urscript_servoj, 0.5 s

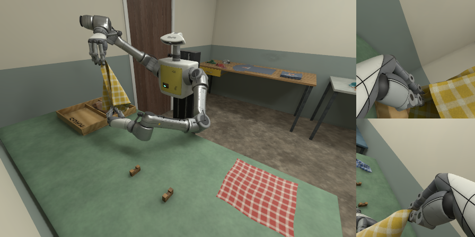R joints 122 53 -93 75 -62 45 -172, 687 18 1251, 23 21 -95, 72 62 31, 0, tips 18 48 134, 26 57 137, 5 50 134, -12 52 131. L joints 46 38 -25 84 138 -45 26, 697 54 1012, -41 -88 24, -91 42 0, 0, tips 17 -42 136, 25 -54 136, 8 -50 136, -11 -51 131. Torso joints 603. Base. Camera 1122 795 1410, -71 -50 -50, -59 80 3
servoj([2.1316, 0.9167, -1.6151, 1.3030, -1.0877, 0.7801, -2.9937]) # right
rq_move(255) # right
set_thumb([0.018, 0.048, 0.134]) # right
set_index([0.026, 0.057, 0.137]) # right
set_middle([0.005, 0.050, 0.134]) # right
set_ring([-0.012, 0.052, 0.131]) # right
servoj([0.8047, 0.6558, -0.4300, 1.4594, 2.4168, -0.7930, 0.4602]) # left
rq_move(255) # left
set_thumb([0.017, -0.042, 0.136]) # left
set_index([0.025, -0.054, 0.136]) # left
set_middle([0.008, -0.050, 0.136]) # left
set_ring([-0.011, -0.051, 0.131]) # left
set_torso([0.603])
set_base([0.000, 0.000, 0.0000])

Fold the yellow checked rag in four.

servoj([2.1323, 0.9176, -1.6145, 1.3046, -1.0877, 0.7799, -2.9934]) # right
set_thumb([0.022, 0.077, 0.119]) # right
set_index([0.020, 0.035, 0.126]) # right
set_middle([0.005, 0.043, 0.130]) # right
servoj([0.8045, 0.6565, -0.4300, 1.4615, 2.4167, -0.7919, 0.4604]) # left
set_thumb([0.022, -0.080, 0.118]) # left
set_index([0.020, -0.034, 0.127]) # left
set_middle([0.006, -0.041, 0.130]) # left
set_ring([-0.011, -0.052, 0.131]) # left
set_base([0.000, 0.000, 0.0003])
